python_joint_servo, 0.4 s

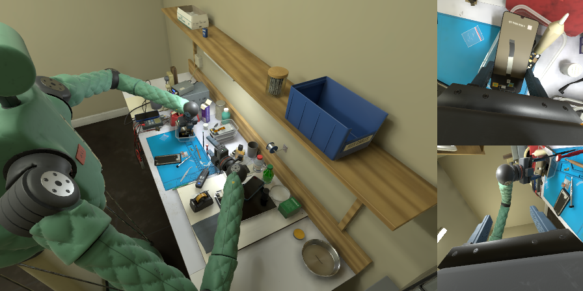R joints 36 37 -54 108 -48 46 12, 641 46 246, -16 99 0, 0 0 -100, 81. L joints 49 59 -70 110 -124 103 138, 637 416 64, -12 37 -92, 99 0 -13, 67. Torso joints 758. Camera 319 -713 1043, 32 65 -70, 90 -43 1
right.servo_j([0.632, 0.653, -0.944, 1.891, -0.831, 0.797, 0.201])
right.gripper.move(0.081)
left.servo_j([0.847, 1.032, -1.228, 1.927, -2.168, 1.792, 2.406])
left.gripper.move(0.067)
torso.move(0.758)

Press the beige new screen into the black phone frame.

right.servo_j([0.642, 0.627, -0.967, 1.891, -0.855, 0.769, 0.216])
left.servo_j([0.882, 1.143, -1.161, 2.109, -2.131, 1.686, 2.367])
left.gripper.move(0.057)
